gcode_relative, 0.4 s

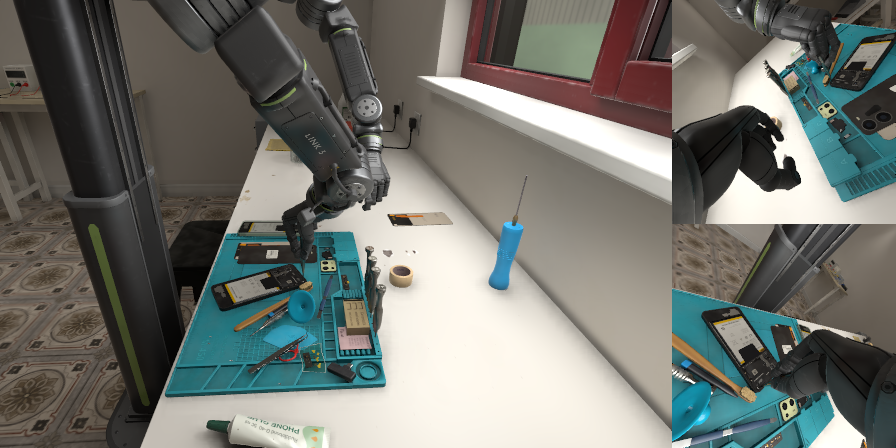R 303 -222 826, 2 4 -100, -69 72 2, 1, tips 13 30 105, 19 40 105, 5 47 105, -8 35 52, -18 33 47. L 434 -70 846, -6 0 -100, -13 99 1, 14, tips 14 -21 91, 14 -59 92, 5 -37 63, -8 -33 55, -18 -33 50. Base. Camera 324 -808 1180, 6 89 -45, 100 -6 2

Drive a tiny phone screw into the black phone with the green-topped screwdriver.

T1 G91 G1 X-0.6 Y1.1 Z0.0 A-0.1 B-0.1 C-19.8 S0.0
T2 G91 G1 X0.0 Y0.0 Z0.0 A0.0 B0.0 C0.0 S14.2
